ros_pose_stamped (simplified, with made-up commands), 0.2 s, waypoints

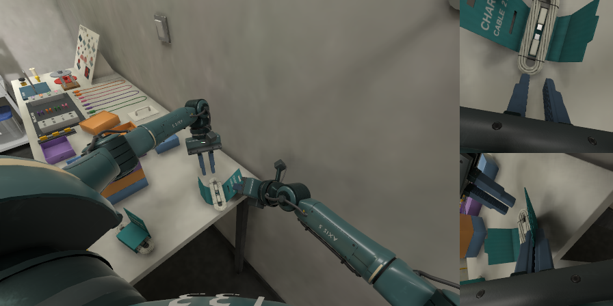R 478 245 48, 20 81 -55, 55 -56 -62, 1. L 494 371 42, -26 -32 -91, -74 67 -2, 20. Base. Head 31 41. Camera 101 44 565, 64 39 -66, 52 -85 0
right_pose: {position: {x: 0.4778, y: 0.2448, z: 0.0476}, orientation: {x: -0.854, y: -0.215, z: -0.220, w: 0.419}}
right_gripper: {position: 0.0009}
left_pose: {position: {x: 0.4940, y: 0.3708, z: 0.0417}, orientation: {x: 0.394, y: -0.895, z: 0.095, w: 0.185}}
left_gripper: {position: 0.0204}
base: {forward: 0.0000, left: 0.0000, turn_left: 0.000}
head: {pan: 0.549, tilt: 0.721}

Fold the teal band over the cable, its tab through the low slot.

right_pose: {position: {x: 0.4779, y: 0.2441, z: 0.0439}, orientation: {x: -0.857, y: -0.213, z: -0.221, w: 0.413}}
right_gripper: {position: 0.0000}
left_pose: {position: {x: 0.4622, y: 0.4014, z: 0.0468}, orientation: {x: 0.451, y: -0.835, z: 0.164, w: 0.270}}
left_gripper: {position: 0.0004}
base: {forward: -0.0005, left: 0.0003, turn_left: 0.000}
head: {pan: 0.536, tilt: 0.718}
